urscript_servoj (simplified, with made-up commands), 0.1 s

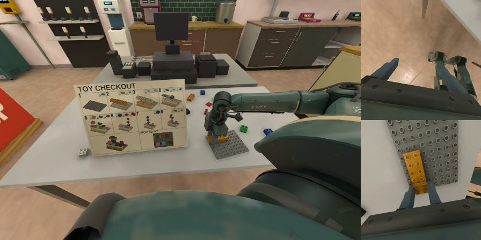R joints 60 78 -79 121 -106 77 -32, 346 -340 28, 1 0 -100, -97 24 -1, 30. L joints 105 99 -79 130 106 -111 34, 261 400 248, 0 0 -100, 0 -100 0, 110. Torso joints 351. Base. Head -29 45. Camera 101 -39 501, 62 -34 -70, -48 -88 0
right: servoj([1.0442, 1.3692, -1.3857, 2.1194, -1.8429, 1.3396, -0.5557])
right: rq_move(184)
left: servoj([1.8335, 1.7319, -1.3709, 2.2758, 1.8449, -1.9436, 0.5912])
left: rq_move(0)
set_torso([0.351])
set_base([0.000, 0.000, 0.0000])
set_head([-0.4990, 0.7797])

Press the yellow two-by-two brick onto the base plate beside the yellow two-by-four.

right: servoj([1.0205, 1.3541, -1.4001, 2.0944, -1.8637, 1.3102, -0.5593])
right: rq_move(252)
left: servoj([1.8325, 1.7249, -1.3713, 2.2736, 1.8448, -1.9441, 0.5961])
set_base([0.000, 0.000, 0.0002])
set_head([-0.4971, 0.7794])
